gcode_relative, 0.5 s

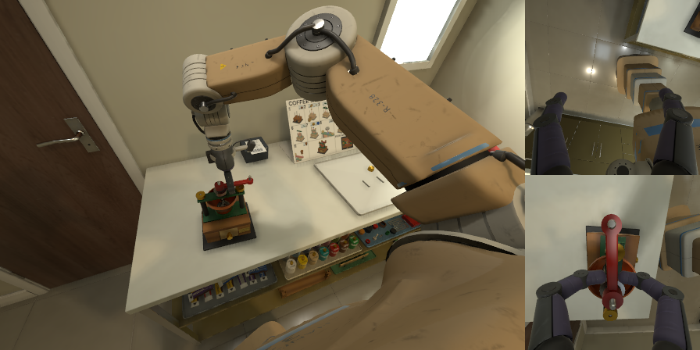R 465 -203 189, -3 -4 -100, -95 33 2, 14, tips 0 -16 129, 0 15 130. L 317 298 438, 0 0 -100, 0 -100 0, 126, tips 0 75 146, 0 -74 147. Base. Head -36 42. Camera 89 -48 590, 60 -44 -67, -58 -81 0

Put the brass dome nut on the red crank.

T1 G91 G1 X-4.0 Y-12.4 Z12.1 A0.0 B0.0 C0.0 S18.6
T1 M100 (thumb) 0.0 -0.1 1.0
T1 M100 (index) 0.0 1.0 0.1
T2 G91 G1 X0.1 Y0.3 Z-0.1
